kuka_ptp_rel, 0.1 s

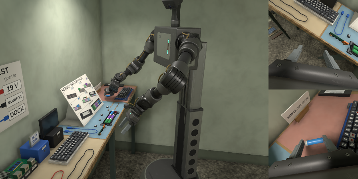R joints 18 38 -45 90 -27 -103 -38, 449 -469 41, 13 -77 -63, -99 -17 0, 64. L joints 65 47 -120 111 -1 -56 -73, 504 270 79, 64 -6 -77, -9 -100 0, 73. Torso joints 929. Base. Camera 773 1378 703, -28 -91 -31, -96 30 0

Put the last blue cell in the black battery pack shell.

R: PTP_REL {A1 -0.69, A2 2.43, A3 -0.96, A4 5.09, A5 -2.25, A6 2.77, A7 -1.54}
R: GRIP(54.8)
L: PTP_REL {A1 0.01, A2 -0.04, A3 0.05, A4 -0.08, A5 -0.15, A6 0.06, A7 0.12}
